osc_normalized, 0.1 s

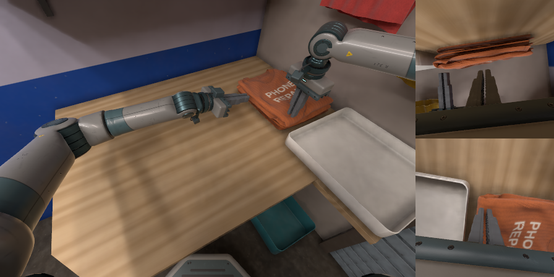R 632 -312 895, 9 -5 -99, 87 48 6, 6. L 708 -144 902, 47 -84 -26, 87 49 1, 5. Base. Head 0 50. Camera 133 -1 1345, 64 0 -77, 0 -100 0

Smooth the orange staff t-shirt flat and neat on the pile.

[0.025, -0.032, 0.018, 0.000, 0.000, 0.000, 0.87, 0.000, 0.000, 0.000, 0.000, 0.000, 0.000, 0.88, 0.000, 0.000, 0.000, 0.000, 0.000]
